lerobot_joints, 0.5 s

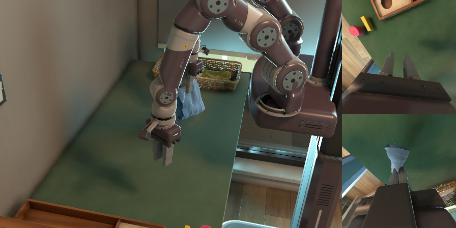R joints -15 38 2 124 1 15 -53, 387 -97 969, 1 1 -100, 92 -39 1, 6. L joints 27 36 7 119 1 18 -148, 369 347 972, 0 0 -100, 86 -51 0, 28. Torso joints 798. Base. Camera 127 1312 1744, 19 -83 -53, -97 -24 2
{"right_j1.pos": -15.5, "right_j2.pos": 38.2, "right_j3.pos": 2.4, "right_j4.pos": 123.6, "right_j5.pos": 1.1, "right_j6.pos": 15.1, "right_j7.pos": -52.9, "right_grip.pos": 7, "left_j1.pos": 27.2, "left_j2.pos": 36.1, "left_j3.pos": 6.6, "left_j4.pos": 119.0, "left_j5.pos": 0.6, "left_j6.pos": 18.0, "left_j7.pos": -148.1, "left_grip.pos": 29, "t1.pos": 798.3, "forward.pos": 0.0, "left.pos": 0.0, "turn_left.pos": 0.0}

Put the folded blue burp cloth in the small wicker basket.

{"right_j1.pos": -4.0, "right_j2.pos": 36.4, "right_j3.pos": 4.0, "right_j4.pos": 126.0, "right_j5.pos": 2.9, "right_j6.pos": 13.4, "right_j7.pos": -51.2, "right_grip.pos": 6, "left_j1.pos": 27.2, "left_j2.pos": 36.1, "left_j3.pos": 6.6, "left_j4.pos": 119.1, "left_j5.pos": 0.5, "left_j6.pos": 18.0, "left_j7.pos": -148.0, "left_grip.pos": 29, "t1.pos": 798.3, "forward.pos": 0.0, "left.pos": 0.0, "turn_left.pos": 0.0}
